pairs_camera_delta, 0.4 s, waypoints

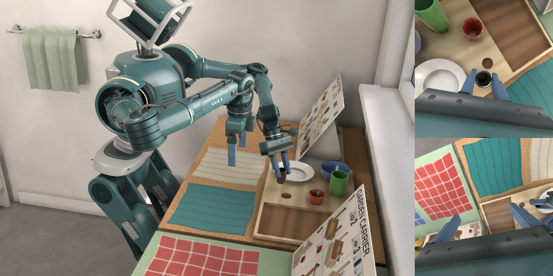R 87 41 1240, 0 90 45, 31 -42 85, 110. L 260 119 1488, 24 97 4, -85 23 -48, 32. Base. Camera 1616, 0 -90 -45

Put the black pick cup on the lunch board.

R: position x=+0 y=+0 z=+0 | L: position x=+4 y=+12 z=-7 rotation rx=-0.2 ry=+1.0 rz=+0.3 grip=-32 | base forward=+0 left=+0 turn_left=+0.0
